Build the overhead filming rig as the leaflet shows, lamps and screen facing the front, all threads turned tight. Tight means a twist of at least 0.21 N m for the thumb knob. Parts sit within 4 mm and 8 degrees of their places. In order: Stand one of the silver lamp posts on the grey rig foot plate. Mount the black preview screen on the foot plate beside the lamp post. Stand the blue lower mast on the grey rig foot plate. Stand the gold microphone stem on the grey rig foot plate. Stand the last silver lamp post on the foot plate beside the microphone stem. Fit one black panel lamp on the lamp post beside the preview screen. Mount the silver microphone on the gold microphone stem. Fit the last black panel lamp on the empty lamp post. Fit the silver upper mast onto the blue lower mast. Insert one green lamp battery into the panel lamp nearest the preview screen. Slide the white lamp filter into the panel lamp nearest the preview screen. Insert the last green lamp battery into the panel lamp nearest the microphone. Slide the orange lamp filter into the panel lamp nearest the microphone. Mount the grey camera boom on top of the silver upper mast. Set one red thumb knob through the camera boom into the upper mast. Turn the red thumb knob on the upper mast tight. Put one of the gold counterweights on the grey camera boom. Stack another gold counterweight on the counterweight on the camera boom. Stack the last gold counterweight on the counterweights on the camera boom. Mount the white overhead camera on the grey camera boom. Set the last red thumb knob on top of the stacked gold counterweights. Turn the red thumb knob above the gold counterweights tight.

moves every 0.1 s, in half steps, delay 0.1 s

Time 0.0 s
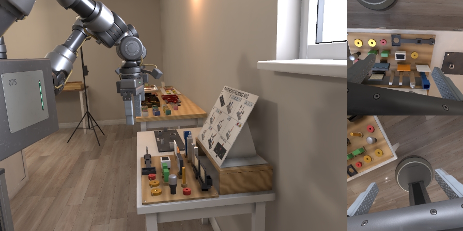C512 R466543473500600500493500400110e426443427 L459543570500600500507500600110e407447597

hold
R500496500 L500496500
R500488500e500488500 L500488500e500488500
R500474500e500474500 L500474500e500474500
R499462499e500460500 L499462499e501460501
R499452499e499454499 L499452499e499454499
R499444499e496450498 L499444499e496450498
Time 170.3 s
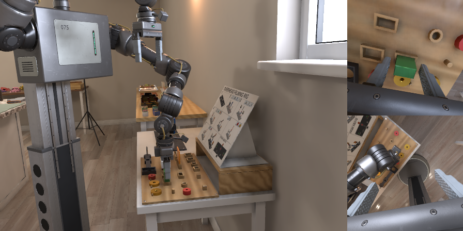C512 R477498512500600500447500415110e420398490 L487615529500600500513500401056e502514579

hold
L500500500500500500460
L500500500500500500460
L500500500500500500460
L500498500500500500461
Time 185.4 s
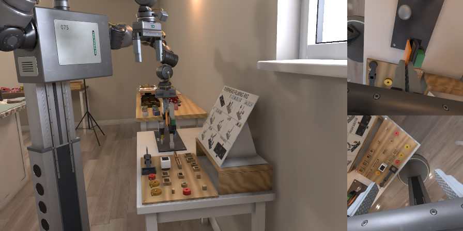C512 R477498512500600500447500415110e420398490 L484571646500600500599500513003e472467695

L511506500503500500500
L507508499
L503510500
L500512500
L500512500
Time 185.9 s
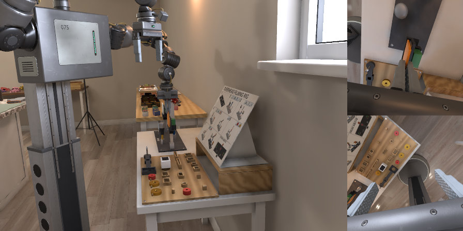C512 R477498512500600500447500415110e420398490 L487573646499600501599500514003e474468694

L500512500
L500514500
L500516500
L499516501
L499516501
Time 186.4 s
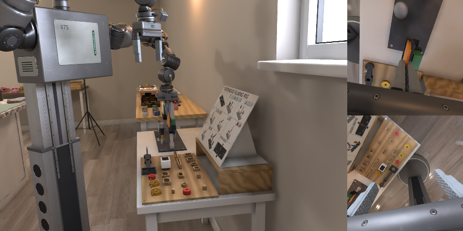C512 R477498512500600500447500415110e420398490 L487575646500600501599500513003e475469694

L499514501
hold
L500508503500500500500
L501506501
L501504501
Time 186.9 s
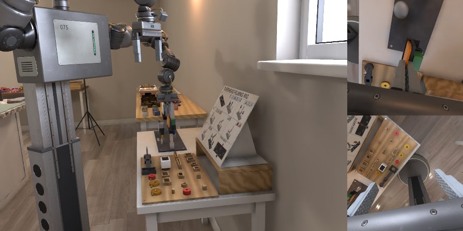C512 R477498512500600500447500415110e420398490 L486576646500600501599500513003e475469694

hold
L500502500
hold
hold
L500500500
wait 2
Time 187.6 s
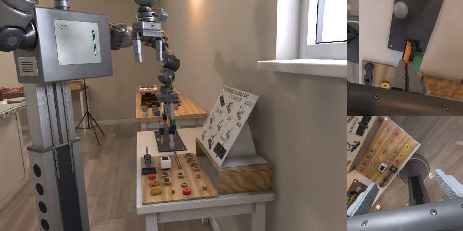C512 R477498512500600500447500415110e420398490 L486576646500600501599500514003e475469694

hold
L500500500500500500540
L500500500500500500540
L500502500500500500540
L500502500500500500533
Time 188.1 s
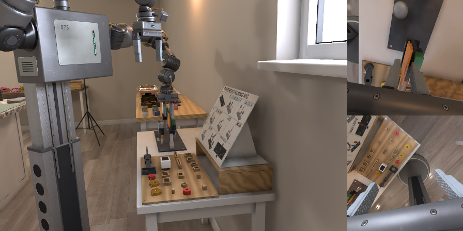C512 R477498512500600500447500415110e420398490 L486576647500600501599500514034e475469694

hold
hold
hold
hold
hold
